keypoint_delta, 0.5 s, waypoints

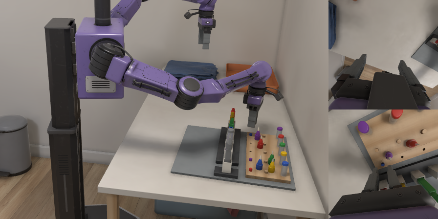R 375 627 1417, -1 100 0, -38 0 -93, 26. L 198 404 1795, 0 100 0, 11 0 -99, 94. Base. Camera 1506, 1 38 92, 100 -4 0

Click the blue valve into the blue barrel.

R501542502502499500502499500 L500500500 B500500500
